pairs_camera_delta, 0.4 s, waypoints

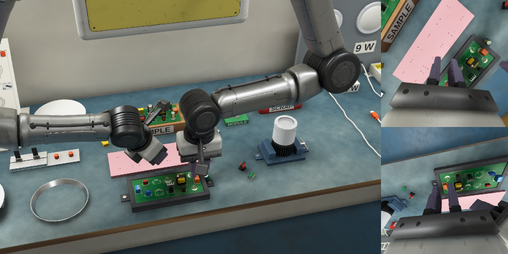R 19 97 1122, 0 77 64, -97 15 -18, 17. L -85 68 1187, 34 40 85, 67 54 -52, 19. Base. Camera 1703, 0 -77 -64

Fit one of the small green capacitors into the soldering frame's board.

R: position x=+146 y=-33 z=+68 rotation rx=-0.4 ry=+0.0 rz=-0.1 grip=+3 | L: position x=+127 y=+30 z=-16 rotation rx=-3.7 ry=+14.1 rz=+21.6 | base forward=+0 left=+0 turn_left=+0.0
